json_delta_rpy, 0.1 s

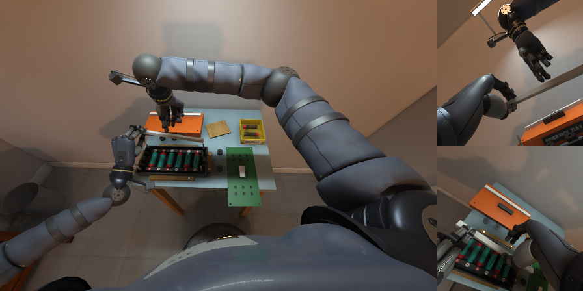R 519 72 168, -31 17 -93, 89 -29 -35, 27, tips 15 26 124, 24 67 125, 6 68 125, -10 40 66, -21 39 60. L 531 175 143, 90 -32 -29, -28 9 -96, 6, tips 14 -37 124, 23 -57 125, 8 -58 125, -10 -43 56, -22 -41 51. Base. Head -14 55. Camera 120 -17 563, 56 -14 -82, -24 -97 0

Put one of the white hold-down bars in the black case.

{"right": {"position": {"x": -2.1, "y": 1.2, "z": -6.0}, "rotation": {"roll": 0.0, "pitch": -0.2, "yaw": -0.2}, "grip": 0.22, "index": {"index_x": -0.2, "index_y": -0.9, "index_z": 0.2}, "middle": {"middle_x": 0.0, "middle_y": -1.4, "middle_z": 0.2}}, "left": {"grip": 0.00, "thumb": {"thumb_x": 1.1, "thumb_y": 0.8, "thumb_z": 0.6}}}
